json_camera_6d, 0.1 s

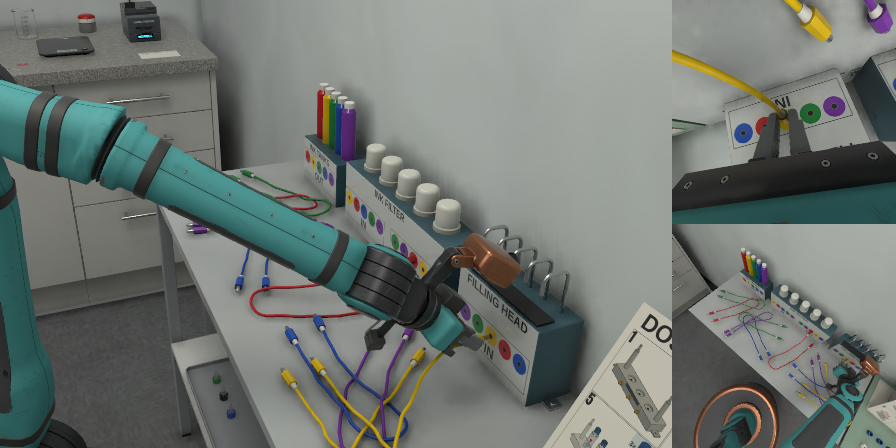R 202 171 1065, 66 42 62, -39 -51 77, 13. Camera 710, 2 -89 -46
{"arm": {"position": [0.202, 0.171, 1.065], "rotation": [-0.641, 0.747, 0.175, -0.386, -0.511, 0.768], "gripper": 0.013}}

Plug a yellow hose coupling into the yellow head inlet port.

{"arm": {"position": [0.214, 0.169, 1.069], "rotation": [-0.647, 0.738, 0.191, -0.385, -0.533, 0.754], "gripper": 0.000}}
